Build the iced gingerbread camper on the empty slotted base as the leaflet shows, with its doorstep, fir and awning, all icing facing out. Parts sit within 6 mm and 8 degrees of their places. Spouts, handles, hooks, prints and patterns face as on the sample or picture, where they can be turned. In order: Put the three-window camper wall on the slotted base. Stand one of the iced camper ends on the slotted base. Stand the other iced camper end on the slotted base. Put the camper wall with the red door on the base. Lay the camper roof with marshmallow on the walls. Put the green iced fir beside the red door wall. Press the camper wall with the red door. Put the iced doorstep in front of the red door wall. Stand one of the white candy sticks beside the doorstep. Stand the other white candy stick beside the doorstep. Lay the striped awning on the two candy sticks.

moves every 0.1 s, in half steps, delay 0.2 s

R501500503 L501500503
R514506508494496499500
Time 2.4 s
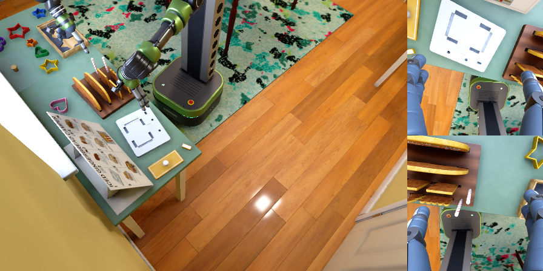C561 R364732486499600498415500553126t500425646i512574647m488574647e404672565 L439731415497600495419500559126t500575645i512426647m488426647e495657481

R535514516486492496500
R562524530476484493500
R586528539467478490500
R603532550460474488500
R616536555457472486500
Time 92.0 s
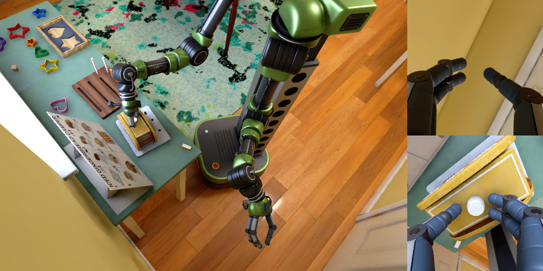C561 R438758404502600500490500599036t500473646i512526647m488526647e502721473 L564740276507537407591536521024t500521645i512480647m488480647e570737403

R498430508498502499500
R487430530496510491500
R472452567493526480500
R458484603491538472500
R450508628490546466500
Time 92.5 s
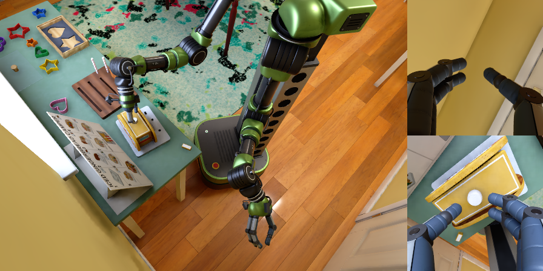C561 R438749405503600500491501600036t500473646i512526647m488526647e500719473 L564740276507537407591536521024t500521645i512480647m488480647e570737403

R447520636487550462500
R448524639487552462500
R450528640487552462500
R452532639487552462500
R454534640487552462500
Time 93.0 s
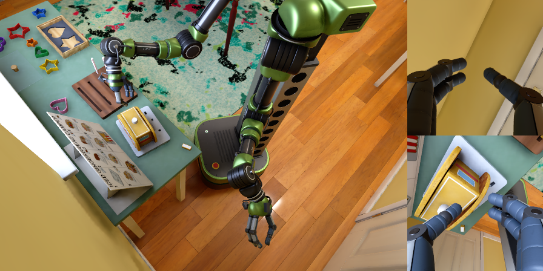C561 R428749427523597489522506597036t500473646i512526647m488526647e495721485 L564740276507537407591536521024t500521645i512480647m488480647e570737403

R456534641489552463500
R459538636488550465500
R462542626488546470500
R470550601491538476500
R481556570494526483500
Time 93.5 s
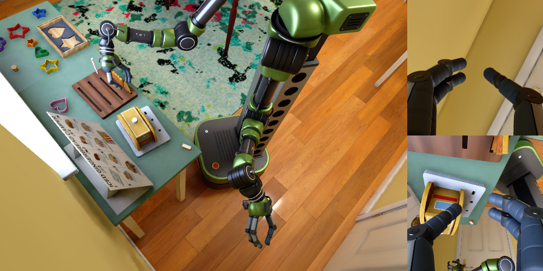C561 R419756454540586469556504583036t500473646i512526647m488526647e492721499 L564740276507537407591536521024t500521645i512480647m488480647e570737403

R491550539
R499532518
hold
hold
R502500501
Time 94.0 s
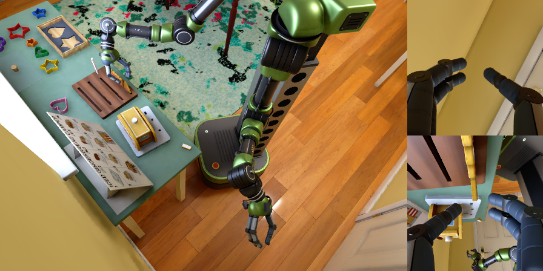C561 R415765468544579458570500571036t500473646i512526647m488526647e490720506 L564740276507536407591536521024t500521645i512480647m488480647e570737403

R502500501
R502502501t500505500i500496500m500496500
R502516501i500495500m500495500
R502532501t500505500i500495500m500495500
R502544501t500505500i500495500m500495500
R500548500t500505500i500495500m500495500
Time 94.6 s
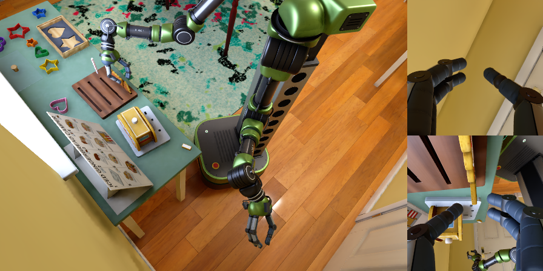C561 R415767468543580458570500571031t500476646i512524647m488523647e490720506 L564740276507537407591536521024t500521645i512480647m488480647e570737403

R502542501t500505500i500495500m500495500
R502532501t500505500i500495500m500495500
R502518501t500505500i500495500m500495500
Rt500505500i500495500m500495500
Rt500505500i500495500m500495500
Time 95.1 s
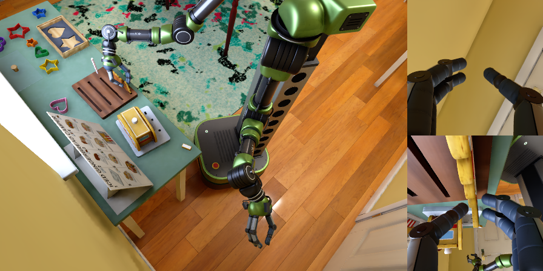C561 R415775468544580458570499571017t500483646i512517647m488516647e489720506 L564740276507537407591536521024t500521645i512480647m488480647e570737403

Rt500505500i500495500m500495500
Rt500505500i500495500m500495500
Rt500501500i500497500m500497500
R502500501t500504498i500497498m500497498
Rt500507496i500495497m500495497
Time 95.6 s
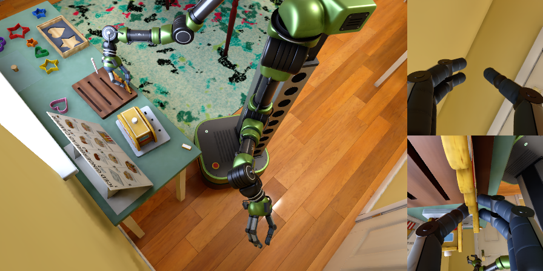C561 R415776468543580458570500571005t500488646i512511647m488511647e489720506 L564740276507537407591536521024t500521645i512480647m488480647e570737403

R502496501t500510495i500493497m500493497
R502490501m500493497
R502480501
R503472499
R503462499i500493497
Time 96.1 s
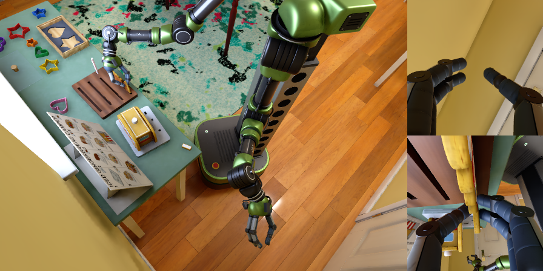C561 R415776468543580458570500571003t500490645i512511646m488510647e489720506 L564740276507537407591536521024t500521645i512480647m488480647e570737403

R503456499
R502454501
R502456501
R502468501
R502482501
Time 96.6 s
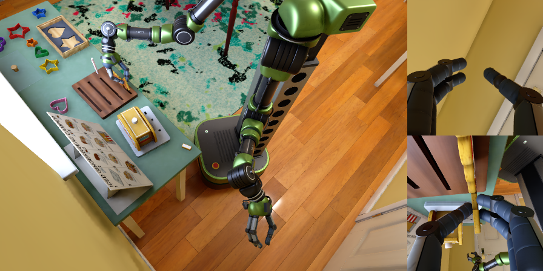C561 R415769468543580458570500571003t500490645i512510646m488510646e490720506 L564740276507537407591536521024t500521645i512480647m488480647e570737403

hold
hold
hold
R510478492500502500500
R520464477500504500500
R543468451499508502500
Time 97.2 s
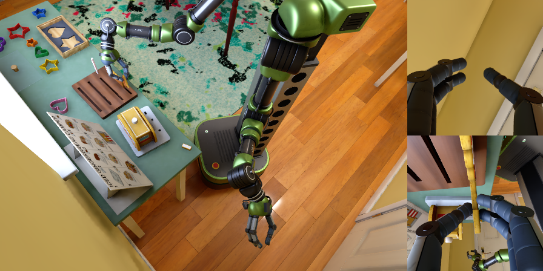C561 R415765468543580458570500571003t500490645i512510646m488510646e490720506 L564740276507537407591536521024t500521645i512480647m488480647e570737403

R563486426499510502500
R580504408499512502500
R587512400499512502500
R591518401497512501500
R590520402497512501500
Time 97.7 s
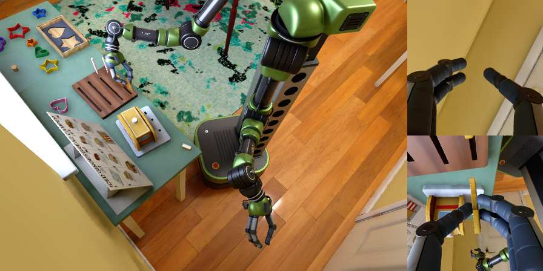C561 R423762458541580456573500568003t500490645i512510646m488510646e499726502 L564740276507537407591536521024t500521645i512480647m488480647e570737403

R583526412496512502500
R571530424496510502500
R549538448
R530540469497504501500
R513532487
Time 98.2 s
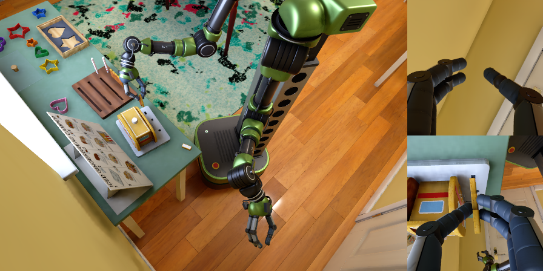C561 R440766439536580452579502562003t500490645i512510646m488510646e516733499 L564740276507537407591536521024t500521645i512480647m488480647e570737403

hold
hold
hold
hold
hold
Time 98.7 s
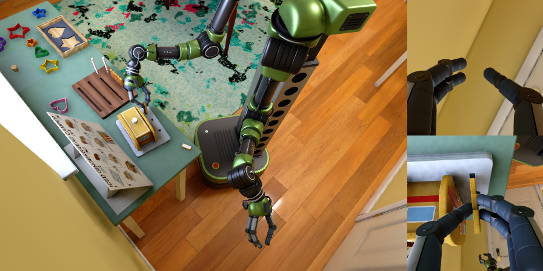C561 R443772435535580450580503560003t500490645i512510646m488510646e520734499 L564740276507537407591536521024t500521645i512480647m488480647e570737403

R501502503
R501506503
R501510503
R501512503
R501512503
R502512501
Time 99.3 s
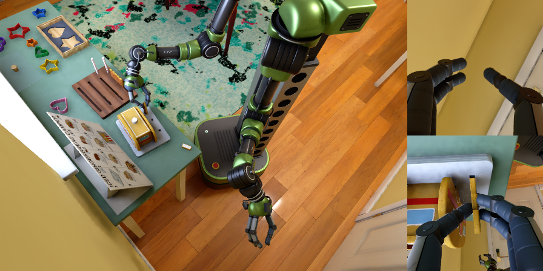C561 R443773435535580450580503560003t500490645i512510646m488510646e520734499 L564740276507537407591536521024t500521645i512480647m488480647e570737403

R502512501
R502512501
R502510501
R501510503
R501510503
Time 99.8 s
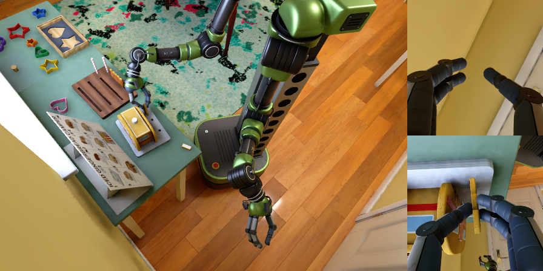C561 R443776435535580450580503560003t500490645i512510646m488510646e520734499 L564740276507537407591536521024t500521645i512480647m488480647e570737403

R501512503t500507497
R502508501
hold
R502498501
hold
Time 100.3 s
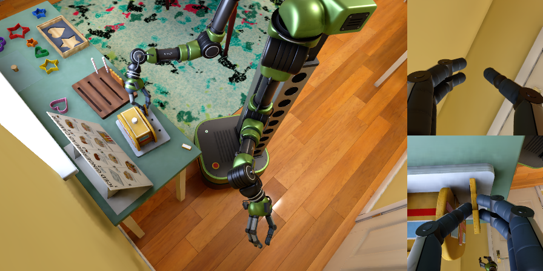C561 R443778435535579450580503560003t500490645i512510646m488510646e520734499 L564740276507537407591536521024t500521645i512480647m488480647e570737403

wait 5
Rt500503499i500497499m500497499
Rt500499500i500501500m500501500
Rt500498500i500502500m500502500
Rt500497500i500503500m500503500
R502500501t500497500i500503500m500503500
Rt500497500i500503500
Rt500497500i500502500m500502500
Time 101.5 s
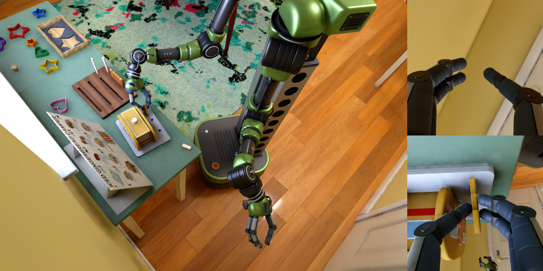C561 R443778435535580450580503560008t500487645i512512646m488512647e520734499 L564740276507537407591536521024t500521645i512480647m488480647e570737403

Rt500497500
R501494503
R500488504
R496476507t500498501
R494464510
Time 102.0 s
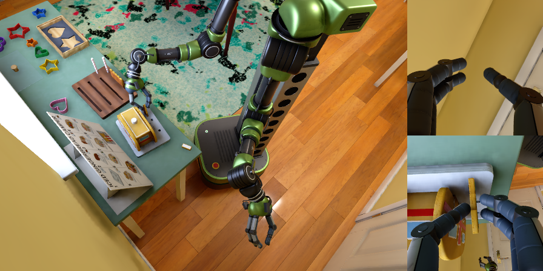C561 R443777435535580450580503560013t500485645i512515646m488515647e520734499 L564740276507537407591536521024t500521645i512480647m488480647e570737403

R492452514
R493444517m500501500
R494454515
R497470510
Ri500501500
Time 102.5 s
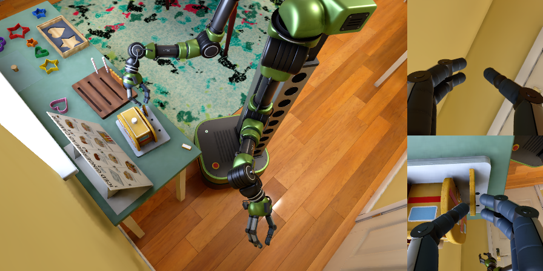C561 R441770437535580450580503560015t500483646i512515646m488515647e519734499 L564740276507537407591536521024t500521645i512480647m488480647e570737403

hold
hold
R513480498493506496500t500499500i500502500m500502500
R526466495486512489500t500490500i500510500m500510500
R547460491471522478500t500482500i500518500m500518500
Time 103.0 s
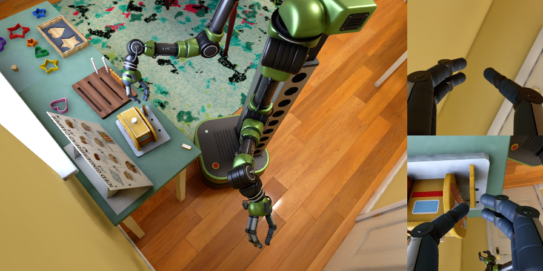C561 R441767438535580450580503560016t500483646i512516646m488515647e518733499 L564740276507537407591536521024t500521645i512480647m488480647e570737403

R565466485460528469500t500476500i500524500m500524500
R580478478451534461500i500519500m500519500
R586484472445536456500
R588490466444536453500
R584492464442536452500
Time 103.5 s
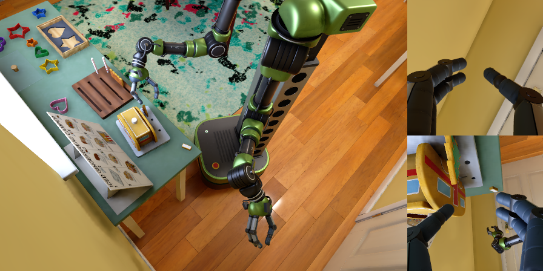C561 R452761434537560429589500546062t500460646i512539647m488539647e528736503 L564740276507537407591536521024t500521645i512480647m488480647e570737403

R584496461444536450500
R585500459444536450500
R585504462446536447500
R584508464448536446500
R582510472451536441500
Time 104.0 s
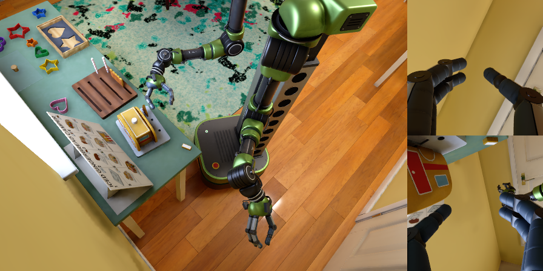C561 R468758426528516405595482526067t500457646i512541647m488541647e549737508 L564740276507537407591536521024t500521645i512480647m488480647e570737403

R578508474454534440500
R571502482460530439500
R565498485463528441500
R556494489470522445500
R546490490474518450500
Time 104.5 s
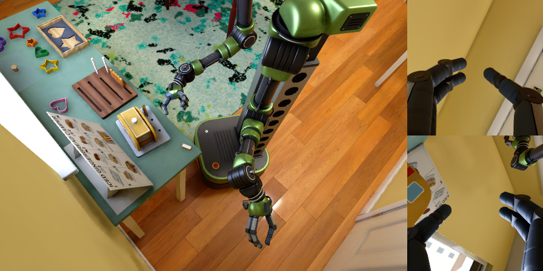C561 R483759420504477403586452514067t500457646i512542647m488541647e564734519 L564740276507537407591536521024t500521645i512480647m488480647e570737403

R536490491478512454500
R528490491482510459500
R524490491486508461500
R522492490487506462500
R521494489489504463500
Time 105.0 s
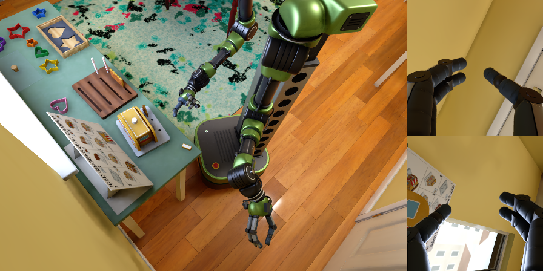C561 R490756417483464408568428515067t500457646i512542647m488541647e566731530 L564740276507537407591536521024t500521645i512480647m488480647e570737403

R522494487489504463500
R520496486490504462500
R520498486492502463500
R516500484493502461500
R516502484493502461500
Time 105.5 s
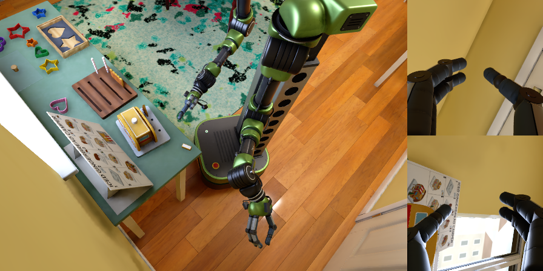C561 R494755415470463412548414519067t500457646i512542647m488541647e563731535 L564740276507537407591536521024t500521645i512480647m488480647e570737403

R516502481495502457500
R515504479494500455500
R512506477495500450500
R510508471494500448500
R508508467494500440500
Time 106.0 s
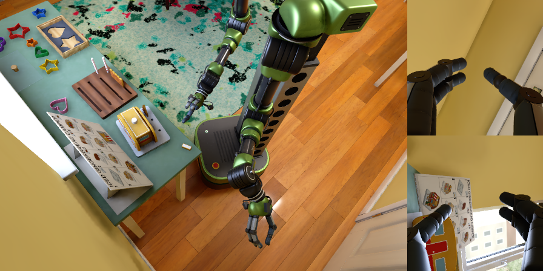C561 R496756412459470414522405523067t500457646i512542647m488541647e559730538 L564740276507537407591536521024t500521645i512480647m488480647e570737403

R505508464492500435500
R501508459492498428500
R499510458490498422500
R499514458490496419500
R497518461488496418500
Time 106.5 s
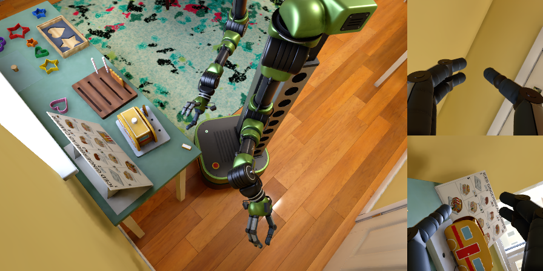C561 R497758405449486415480406528067t500457646i512542647m488541647e556732535 L564740276507537407591536521024t500521645i512480647m488480647e570737403

R500524465488496418500
R501530470491496418500
R508536475492494419500
R510542480492494419500
R513548482493494421500
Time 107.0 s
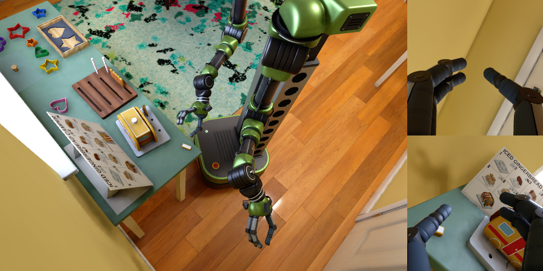C561 R496764397449509415433433533067t500457646i512542647m488541647e554734526 L564740276507537407591536521024t500521645i512480647m488480647e570737403

R514554485494494427500
R509558485497494442500
R506558485497496459500
R503544490498498476500
hold
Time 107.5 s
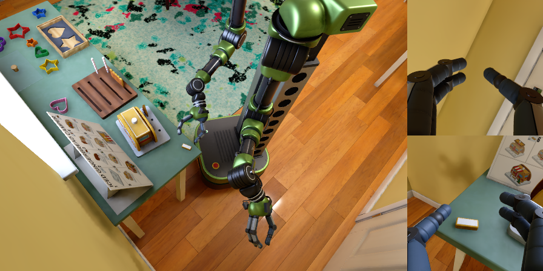C561 R498775393462528412409474532067t500457646i512542647m488541647e552736519 L564740276507537407591536521024t500521645i512480647m488480647e570737403

hold
hold
hold
R499514497t500504500i500496500m500496500
R497528493t500512500i500488500m500488500
R495538488
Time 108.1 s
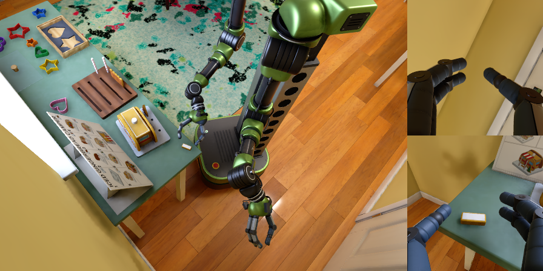C561 R499779392464531412407482531067t500457646i512542647m488541647e550736515 L564740276507537407591536521024t500521645i512480647m488480647e570737403

R495540488t500511500i500489500m500489500
R496534491t500504499i500497499m500497499
R499528495t500503500i500497500m500497500
Rt500503500m500498500
R501508498503500499500t500506499i500496500m500495500
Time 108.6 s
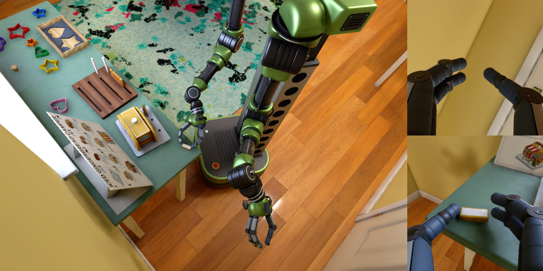C561 R498786390464530412407482531042t500470646i512529647m488529647e548737512 L564740276507537407591536521024t500521645i512480647m488480647e570737403

Rt500507498i500495499m500493499
Rt500507498i500495499m500492498
Rt500505499
R499500502i500499500m500493499
R499496502t500503500
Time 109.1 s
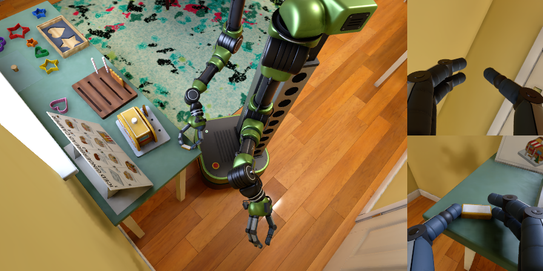C561 R498788390464531412407482531038t500473645i512525646m488530647e547737511 L564740276507537407591536521024t500521645i512480647m488480647e570737403

R501490503i500501500m500494499
R501480503
R502470501t500502499i500502500m500495499
R502458501
R502450501
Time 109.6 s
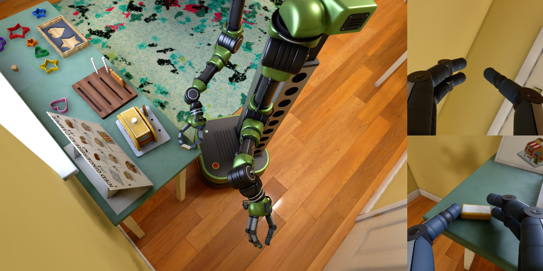C561 R498786390465532412407482531038t500472645i512524646m488530647e547737511 L564740276507537407591536521024t500521645i512480647m488480647e570737403

R502446501t500503500m500494499
R502450501
R502464501t500504500i500499500
Rt500503499
Ri500500501
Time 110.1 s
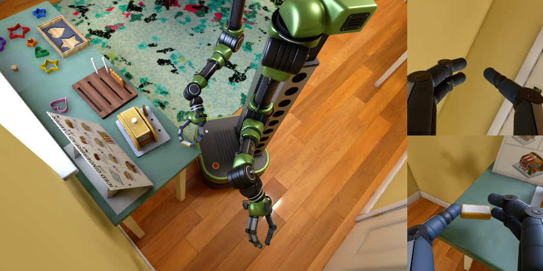C561 R498777390464532412407482531039t500472646i512526646m488530647e548737513 L564740276507537407591536521024t500521645i512480647m488480647e570737403

Rm500495499
hold
hold
R486478508497506501500
R469460517499512502500
R437460532500526500500
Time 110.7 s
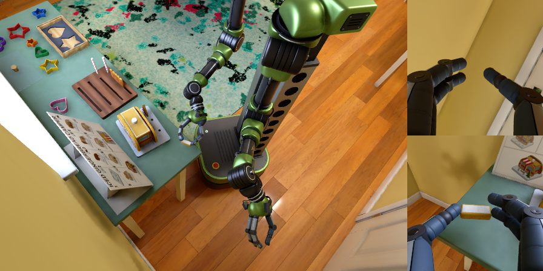C561 R498775389465532412407482531039t500472645i512526647m488530647e549737514 L564740276507537407591536521024t500521645i512480647m488480647e570737403

R409476548500538500500
R388492559498548499500
R378502565498552499500
R374510567500554500500
R377518566500554500500
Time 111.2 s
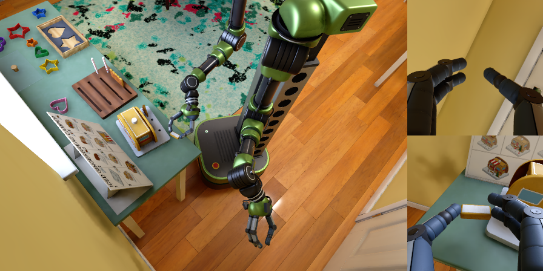C561 R482770397447531421415482550039t500472645i512526647m488530647e551736516 L564740276507537407591536521024t500521645i512480647m488480647e570737403

R388526564499550502500
R406536560499544502500
R435544547500532500500m500494499
R461548530500520500500t500504500
R484536516t500503500
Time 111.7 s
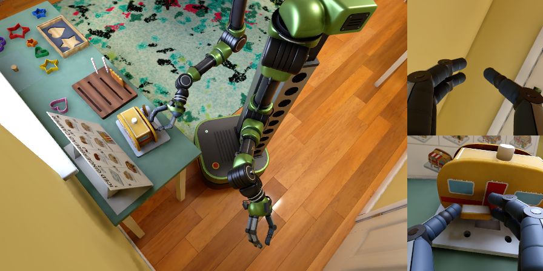C561 R459775410424531443436482575039t500472645i512526647m488530647e551737514 L564740276507537407591536521024t500521645i512480647m488480647e570737403

R496520507500506500500
Rm500495499
hold
R502500501t500502499m500496499
Ri500501499
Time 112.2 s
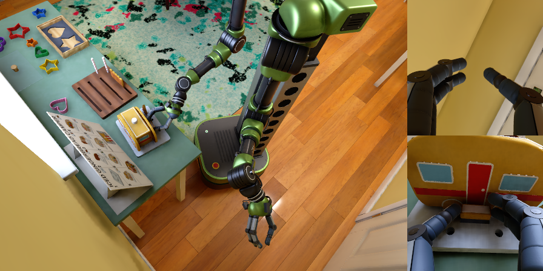C561 R456781413420531448442482579039t500471646i512526647m488529647e550737513 L564740276507537407591536521024t500521645i512480647m488480647e570737403

R500502500t500501500i500501500
R498504499t500503500
R497508498i500499500m500495499
R497512501t500505499
R499512502t500504499
R501510503
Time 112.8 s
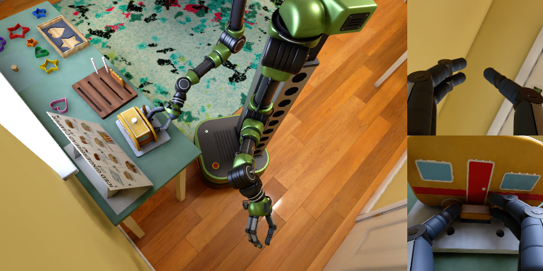C561 R455782412420531448442483579040t500471646i512526646m488529647e550737512 L564740276507537407591536521024t500521645i512480647m488480647e570737403

R502508501
R502508501
hold
R503502502
hold
